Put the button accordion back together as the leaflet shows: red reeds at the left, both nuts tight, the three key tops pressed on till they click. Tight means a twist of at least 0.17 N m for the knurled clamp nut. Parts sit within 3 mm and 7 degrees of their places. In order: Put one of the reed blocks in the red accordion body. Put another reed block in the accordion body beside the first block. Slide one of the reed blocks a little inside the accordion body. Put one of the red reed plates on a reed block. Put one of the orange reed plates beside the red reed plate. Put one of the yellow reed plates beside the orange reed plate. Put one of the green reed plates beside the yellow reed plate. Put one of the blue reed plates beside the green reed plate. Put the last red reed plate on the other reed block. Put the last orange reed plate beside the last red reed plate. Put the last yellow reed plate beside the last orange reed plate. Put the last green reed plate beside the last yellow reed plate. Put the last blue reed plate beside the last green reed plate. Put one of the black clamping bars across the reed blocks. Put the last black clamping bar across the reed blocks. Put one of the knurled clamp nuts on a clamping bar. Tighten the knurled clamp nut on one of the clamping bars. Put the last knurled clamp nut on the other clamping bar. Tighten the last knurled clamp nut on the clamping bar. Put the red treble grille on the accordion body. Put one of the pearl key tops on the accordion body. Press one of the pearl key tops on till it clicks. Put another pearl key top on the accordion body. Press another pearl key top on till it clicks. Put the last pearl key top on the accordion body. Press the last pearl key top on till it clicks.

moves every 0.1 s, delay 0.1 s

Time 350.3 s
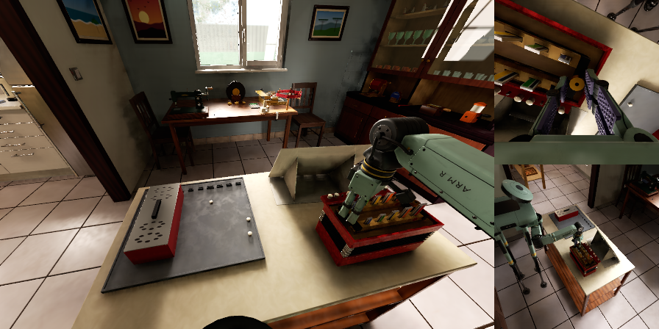C536 R575598327500600500419500442029e579549237

R500500500500448500500
R500500500500448500500
R500500500500456500490
R500500500500490500500e499497500
R500500500500528500500
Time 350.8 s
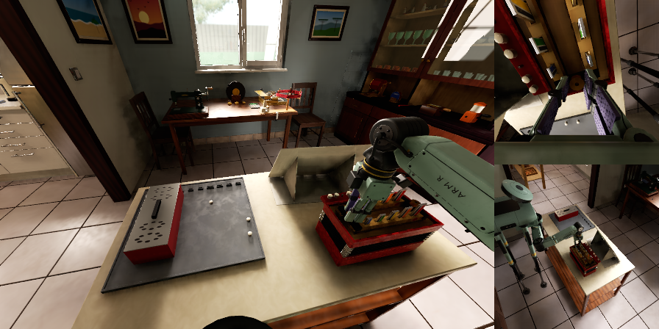C536 R575598327499600500489500401023e582557239

R500500500500548500500
R500500500500552500500
R500500499499553500500e494485498
R500500499499548500500e500500500
R500500499500532500500
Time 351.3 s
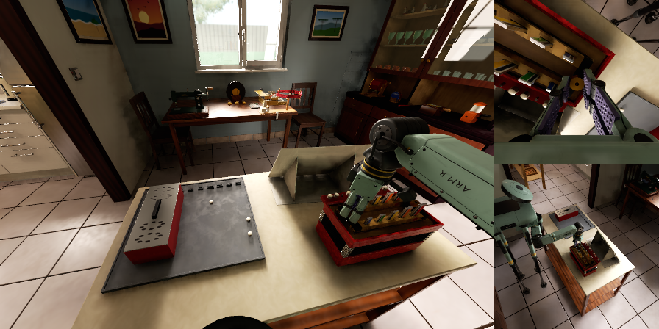C536 R575598327500600500418500443022e579549237

hold
hold
hold
R500500500499479500507
R500500500499458500500
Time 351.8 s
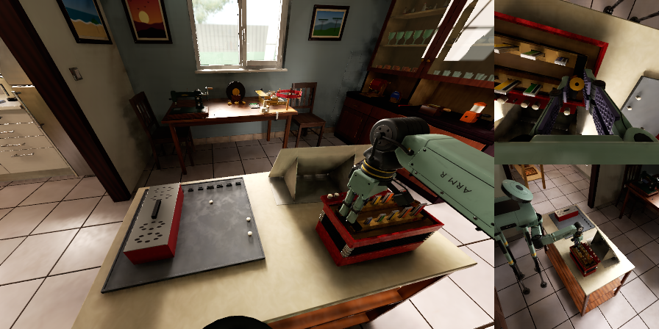C536 R575598327500600501410500457022e579549237

R500500500500448500500e507519504
R500500500500448500500
R500500500500449500500e503509502
R499500500500455500490e499498500
R500500500500490500500
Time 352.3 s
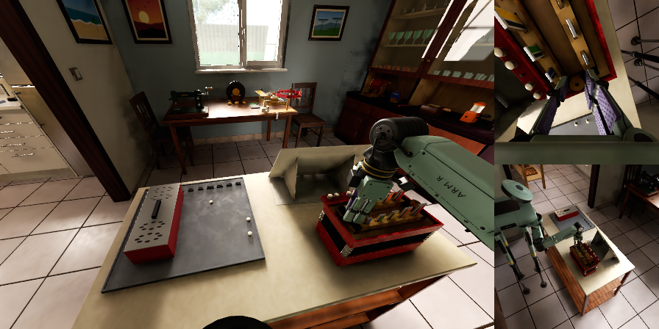C536 R575598327500600500479500402029e582556239

R500500500500528500500
R500500500500548500500
R500500500500551500500
R500500500500552500500e497491498
R500500500500544500507e501501500
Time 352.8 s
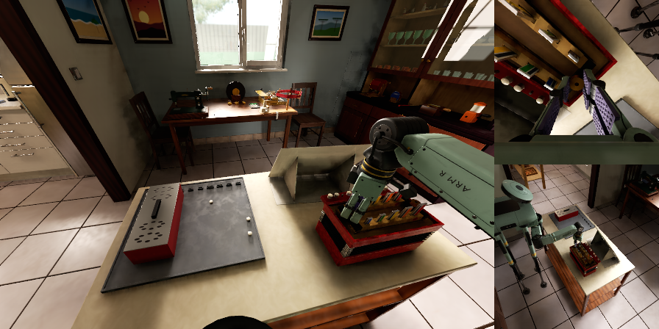C535 R575598327500600500429500430022e579549238

R500499500500509500500
R500500500500471500500
R500500500500452500500
R500500500500449500500e506518504
R500500500500449500500
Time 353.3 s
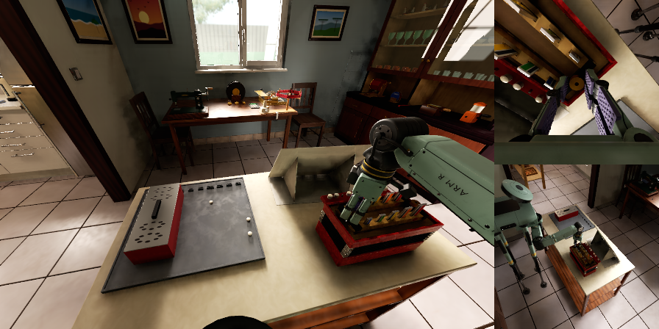C536 R575598327499600500445500416029e581553238

R500500500500454500490e500500500
R500500500500490499500
R500500499500528499500
R500500500500548500500
R500500500500552501500
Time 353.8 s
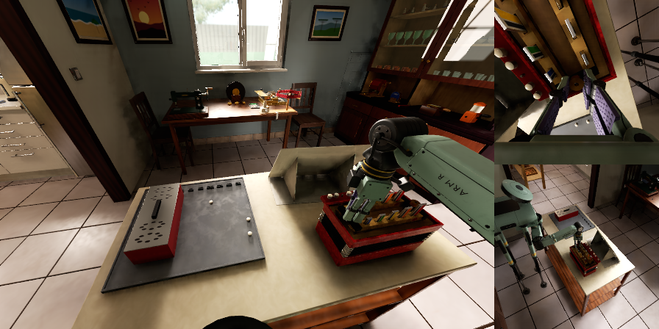C535 R575598327500600500461500408023e581553238

R500500500500552500496e498495499
R500500500500545500515e500501501
R500500500500510500506
R500500500500472500500
R500500501500452500500
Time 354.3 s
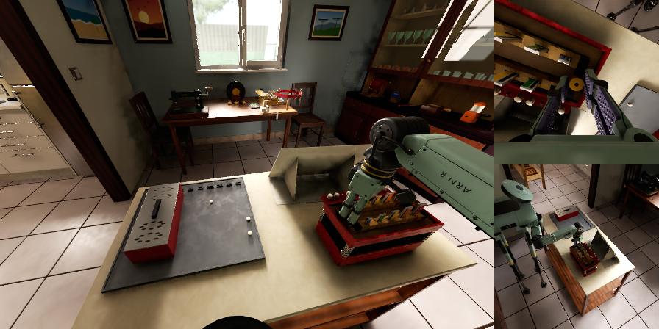C535 R575598327500600500418500442029e580550237

R500500500500448500500
R500500500500449500500
R500500500500456500490e501502501
R500501500500490500500
R500500500500529500500
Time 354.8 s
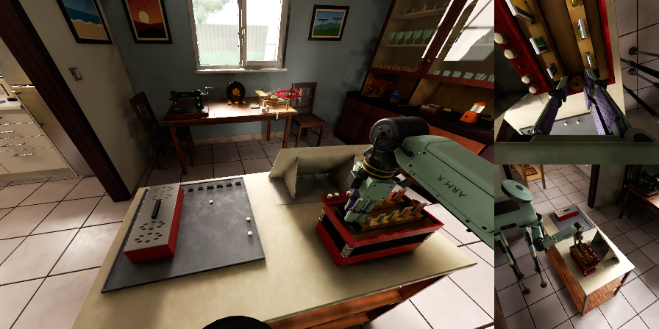C536 R575598327500600500489500401023e582556239

R499500500500548500500
R499500500500552500500
R500500500500551500500e498495500
R500500500500544500514
R500500500500510500507
